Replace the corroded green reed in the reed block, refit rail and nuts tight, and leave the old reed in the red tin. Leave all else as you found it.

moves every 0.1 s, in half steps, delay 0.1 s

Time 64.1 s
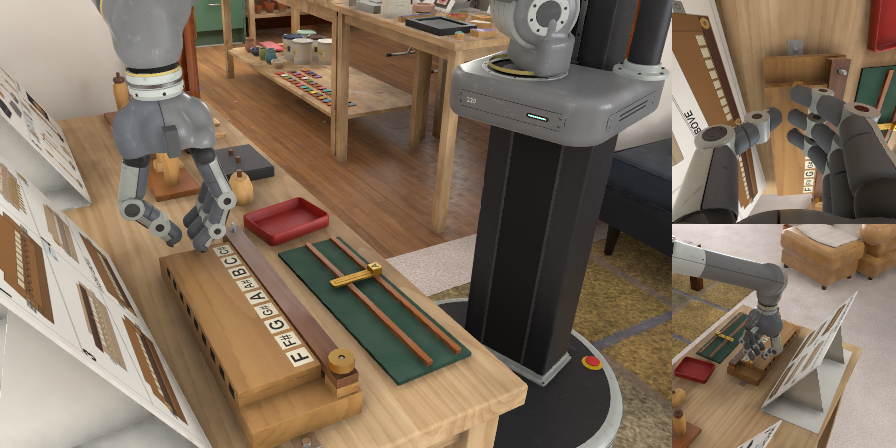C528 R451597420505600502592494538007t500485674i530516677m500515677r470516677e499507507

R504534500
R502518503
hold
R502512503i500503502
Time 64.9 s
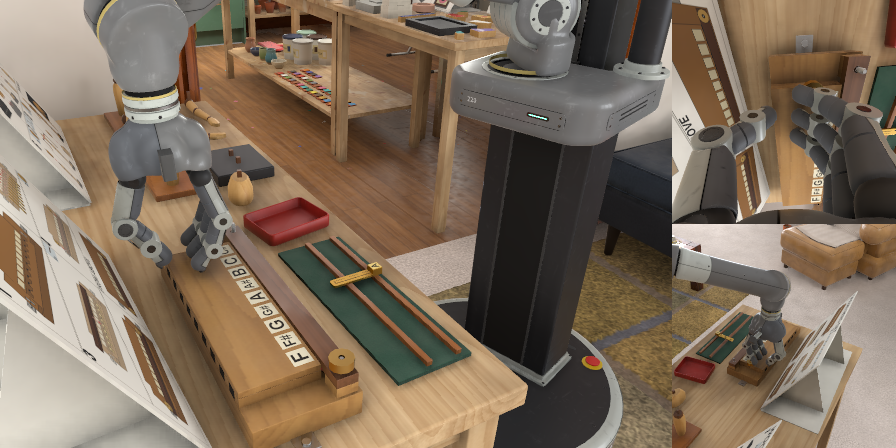C528 R450602419504600503593495538017t500479676i530517677m500519678r470519678e498510505

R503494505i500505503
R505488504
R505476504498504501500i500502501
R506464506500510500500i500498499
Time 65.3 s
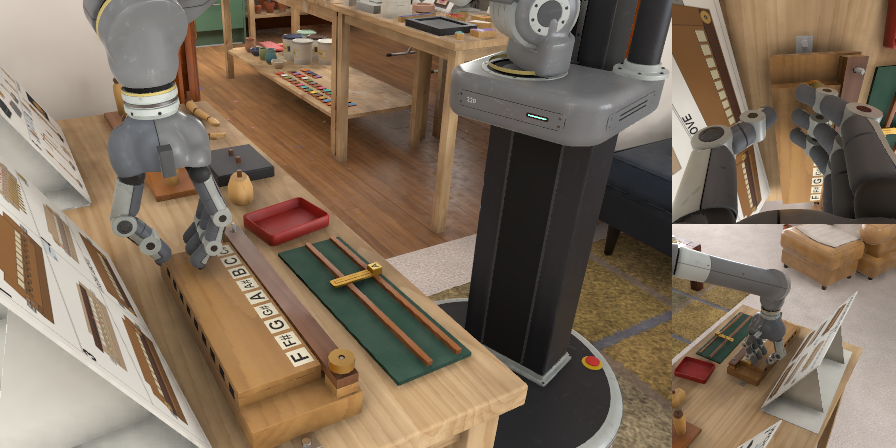C528 R450600419504600502592496538017t500479676i530522680m500519678r470519678e499509506

R506470510499534498500
R510488517497564499500
R513502522500582500500i500499499
R513502522500590500500e515486470
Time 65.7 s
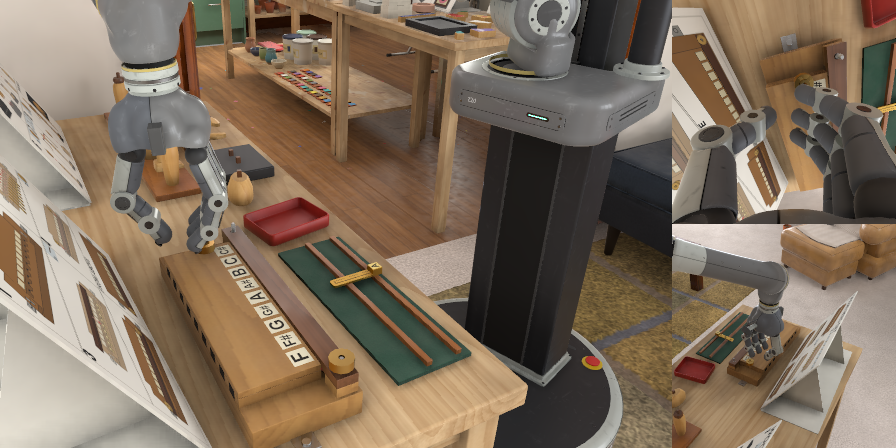C528 R451595421505600500599495511017t500479676i530520679m500519678r470519678e500504509

R514504520500592500500e530464454
R514498520498592501500e534462447
R513500522498590501500e523480461
R512502523500590500500
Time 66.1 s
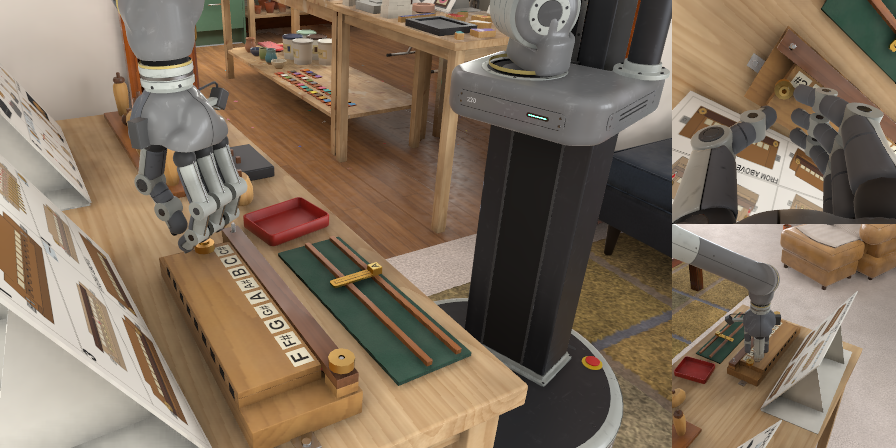C528 R453596425504600498583496444017t500479676i530520678m500519678r470519678e508491507

R512506521499582498500
R511510514499560498500
R506512510500536500500
R506512506
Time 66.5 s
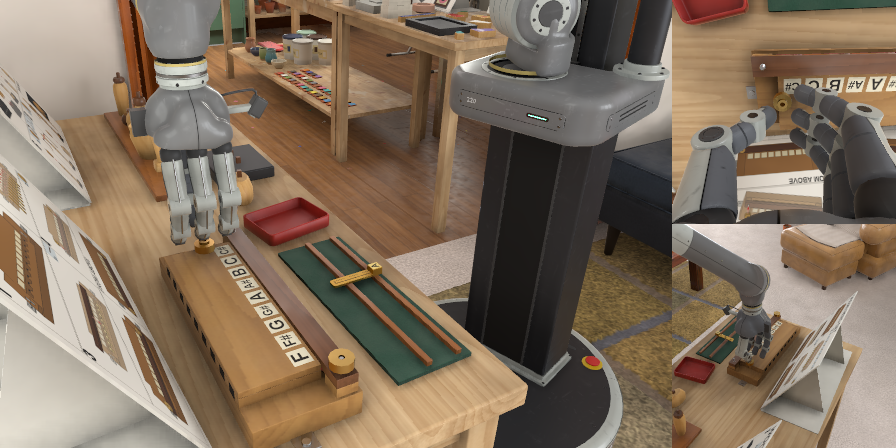C528 R455597429502600496537495407017t500479676i530520678m500519678r470519678e512485508

R504508502500502500500
hold
hold
hold
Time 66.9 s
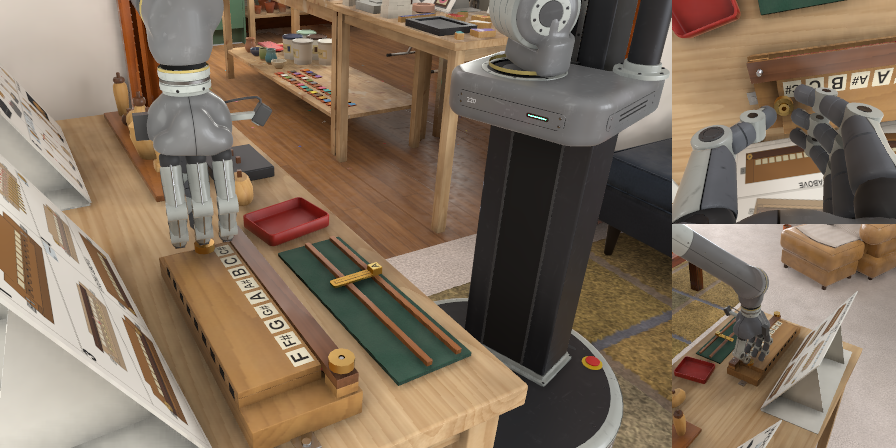C528 R455599429501600496531496405017t500479676i530520678m500519678r470519678e512485507

R504484502
R504466502
R504458502
R502464503
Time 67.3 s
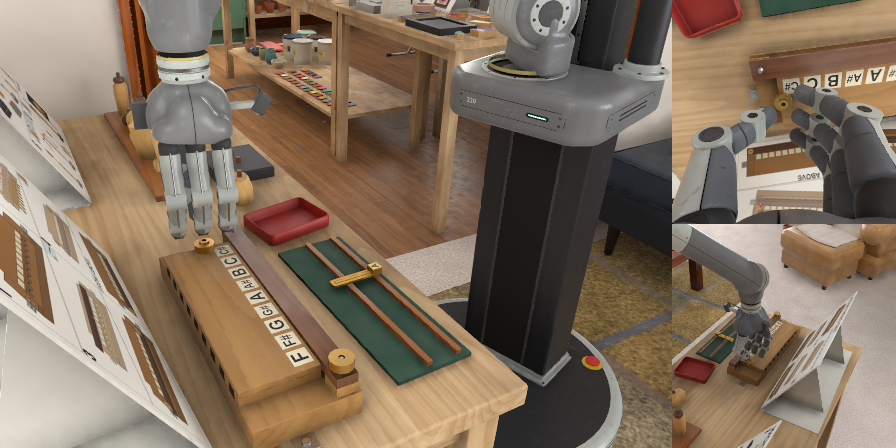C528 R455594429501600496531496405017t500479676i530520678m500519678r470519678e513484508

R502480503
hold
R503498501
R503500501
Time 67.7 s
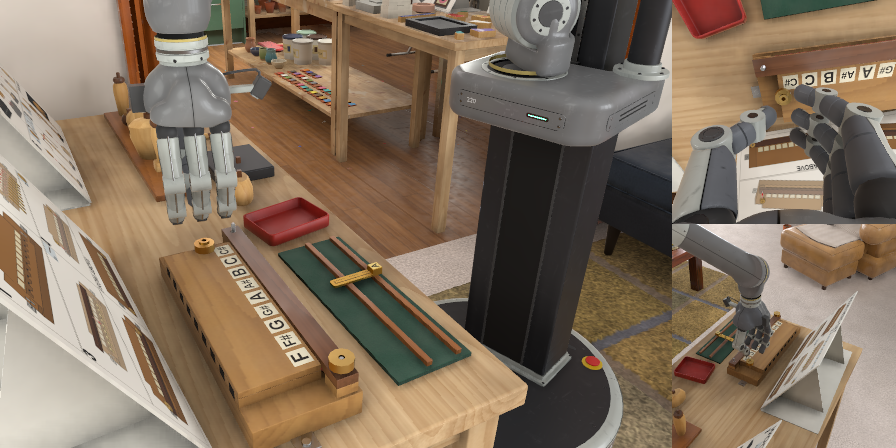C528 R455590429501600496531495405017t500479676i530520678m500519678r470519678e515482508

hold
hold
Rt500496502i500505502m500504501r500506502
Rt500482505i500522505m500521505r500522505
Rt500459507i500570499m500543506r500570499
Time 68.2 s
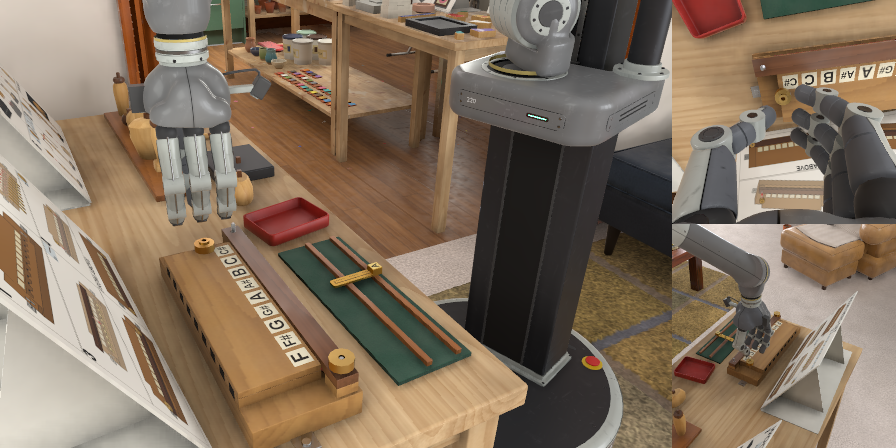C528 R455590429501600496531496405021t500477677i530523679m500521679r470523679e515482508

Rt500438500i500582488m500557500r500582488
Rt500446495i500568480m500546495r500568480
Rt500464493m500531494
Ri500516490m500515496r500516490
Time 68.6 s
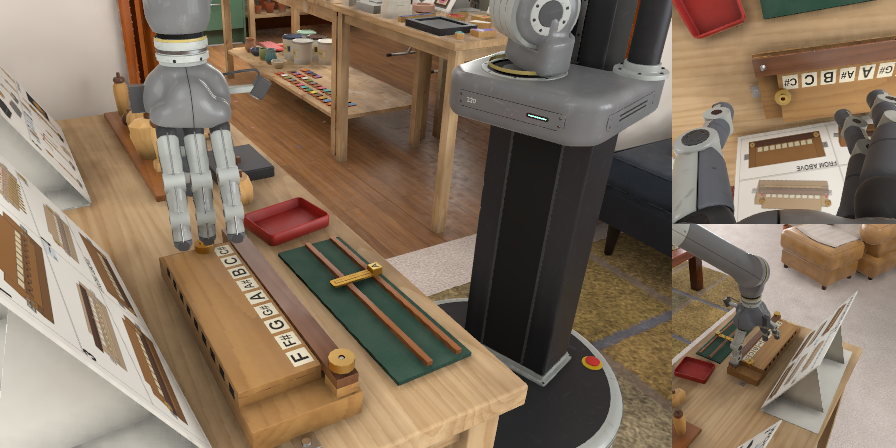C528 R455590429501600496531496405138t500418680i530608669m500580681r470607669e515482508

Rt500494498i500513490r500512491
Rt500497498i500510492r500510492
R504500502499512498500t500507499m500492499
R502502503500530493500t500510499m500488500
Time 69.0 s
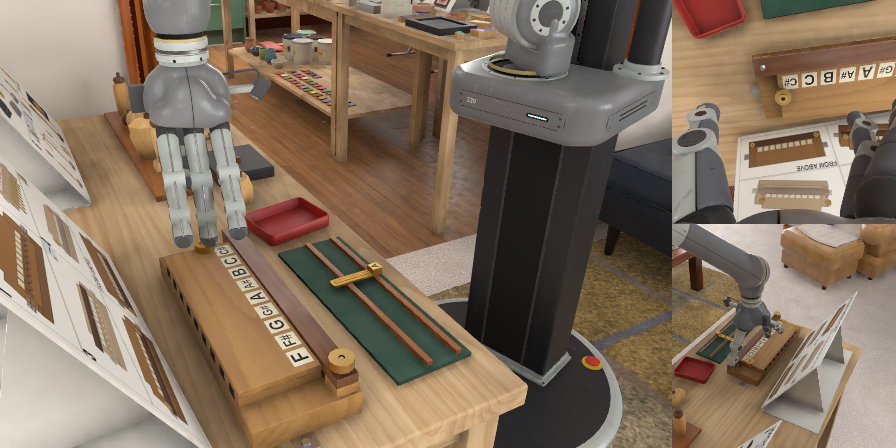C528 R455590429502600496530495405152t500409676i530623658m500590678r470622659e515482508

R501504502498552485500t500511499m500489499
R501506502497578479500t500509499m500489499e462554476
R503508505492594475500t500508500m500489500
R503508505486598476500t500507500m500488500
